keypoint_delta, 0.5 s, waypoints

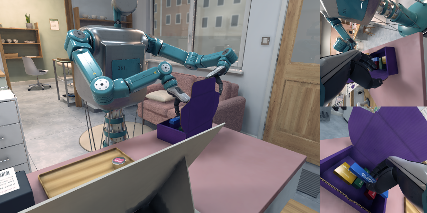R 106 326 874, -1 100 0, 76 1 -65, 18, tips 15 29 124, 21 62 126, 4 63 125. L 277 245 996, 9 82 -56, 99 -4 11, 36, tips 15 -21 124, 21 -73 125, 4 -73 125. Base. Camera 1223, 1 31 95, 100 -2 0

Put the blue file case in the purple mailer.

R505542503513499491491499510t502519494i499487496m500494498 L500500500504500500495500499t500499500i500499500m500500500 B500500500
